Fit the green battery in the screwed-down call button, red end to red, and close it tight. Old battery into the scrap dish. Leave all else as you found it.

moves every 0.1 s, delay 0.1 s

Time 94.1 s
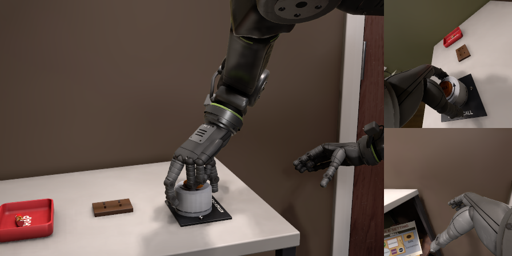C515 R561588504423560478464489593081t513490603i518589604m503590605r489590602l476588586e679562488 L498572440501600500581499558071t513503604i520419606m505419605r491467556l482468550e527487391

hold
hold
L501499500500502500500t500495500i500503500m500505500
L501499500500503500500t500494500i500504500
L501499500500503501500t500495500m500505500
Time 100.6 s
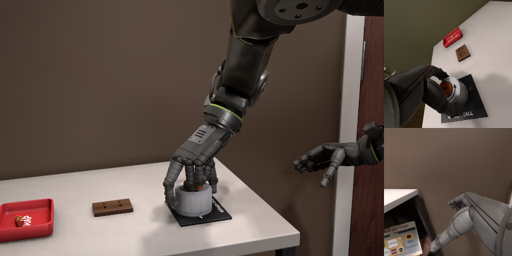C515 R561588504423560477464489593081t513490603i518589604m503590605r489590602l476588586e679562487 L497572440500600500582500557066t513500605i520421606m505421606r492467555l482467550e527487391

Lt500495500i500504500m500505500
L501499500500503500500t500495500i500504500m500505500
L501499500500518500500t499500500i500504500m500505500
L501500500500536500500i500504500m500500499
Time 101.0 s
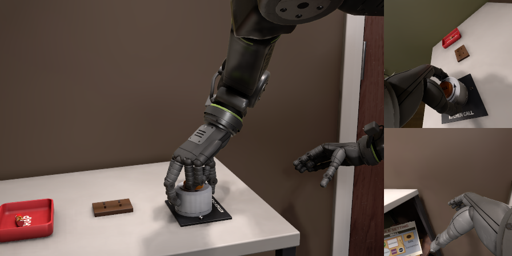C515 R561588504423560477464489593081t513490603i518589604m503590605r489590602l476588586e679562487 L497572440501600500583500555057t513496604i520426606m505426606r492467555l482467550e527487390

L502500501501553500500t500493500i500501500m500502499e515506454
L503500501501561500500t501480499i500505500m500507499r500499498l500499498e523520440
L503499500501565500500t502470496i499511499m500513498r500500497l501500498e528526438
L502499499501566501500t503470495i499514499m500515497l501500498e528519449
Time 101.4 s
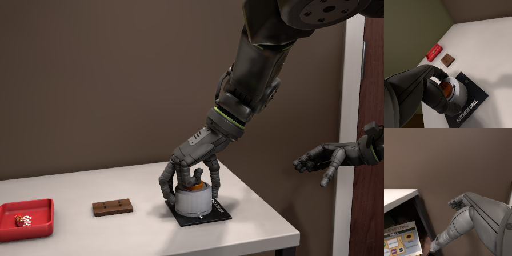C515 R561588504423560477464489593081t513490603i518589604m503590605r489590602l476588586e679562487 L497572440501600500600499504055t512494605i520426605m505426605r492466555l482467550e532489377

L501500499501563501500i499516499m500517497r500500498l501500498e522509465
L501500500501558500500r500500498
L501500500501552500500r500500498l500500498
L500499500501546501500r500500498l500500498e500494500
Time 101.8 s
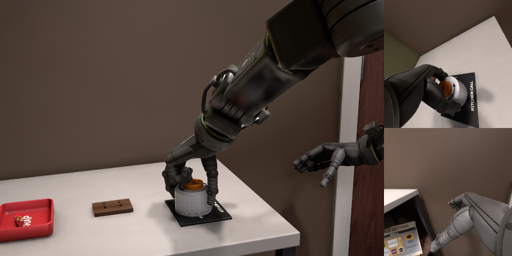C515 R561588504423560477464489593081t513490603i518589604m503590605r489590602l476588586e679562488 L498572440501600499574498433053t513493605i520427605m505426605r492466551l483467547e539493363

L500499500501541501500e499508500
L500499500501538500500r500499498l500500498
L501499500501536500500
L501499500501534500500
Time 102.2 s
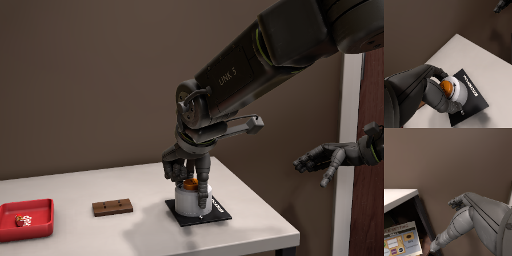C515 R561588504423560478464489593081t513490603i518589604m503590605r489590602l476588586e679562488 L497572440501600499531498405053t515493605i520427605m505427605r492466549l482467545e539494364

L502499501501534500500t497471494r499499499l500499499
L502499501501534500500
L503499500501534500500t491472494
L503499500500534500500t487472494r500499499l500499500
